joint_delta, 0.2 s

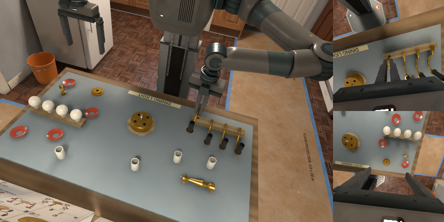R joints 97 58 -81 131 -78 98 -105, 445 -274 253, 0 0 -100, 0 -100 0, 128. L joints 85 50 -95 132 -99 85 76, 450 217 97, 0 -1 -100, 10 99 -1, 10. Torso joints 787. Base. Camera 1111 212 757, -67 -13 -73, -30 95 10

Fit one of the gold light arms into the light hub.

R499500499500498499499500 L519461506488521503368491 T501 B500500500
